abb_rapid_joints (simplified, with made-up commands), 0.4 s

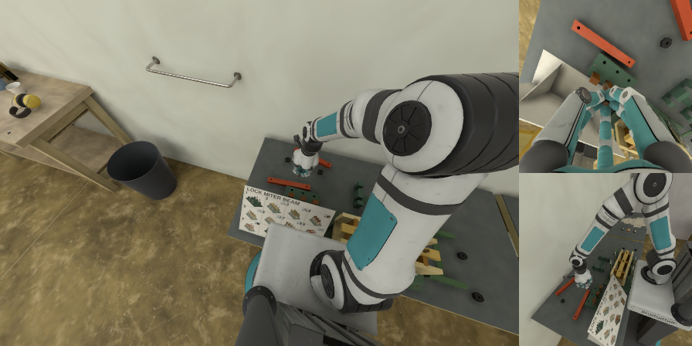R joints -20 18 125 0 37 129, 458 147 261, 0 -1 -100, -32 -95 0, 5, tips 0 -9 146, 10 -3 146, 6 9 147, -6 9 146, -10 -2 146. Torso joints 820. Base. Camera 8 211 949, 48 14 -86, 29 -96 0
MoveAbsJ [-20.0,17.6,125.0,-0.2,37.2,128.7], v10, fine, tool0;
g_MoveTo 4.8;
Set_thumb [0.0,-9.0,146.1];
Set_index [9.6,-3.0,145.9];
Set_middle [6.4,9.1,146.7];
Set_ring [-6.4,9.1,146.2];
Set_little [-9.5,-2.3,146.4];
Set_torso [819.7];
Set_base [0.0,0.0,0.0];

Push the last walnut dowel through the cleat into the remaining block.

MoveAbsJ [-19.8,17.5,125.0,-0.1,37.2,128.5], v150, fine, tool0;
g_MoveTo 36.0;
Set_thumb [0.0,20.2,122.2];
Set_index [-26.2,10.1,111.0];
Set_middle [-17.6,-24.0,108.4];
Set_ring [16.9,-22.9,109.1];
Set_little [28.5,7.8,110.3];
Set_base [-22.8,-52.7,0.0];
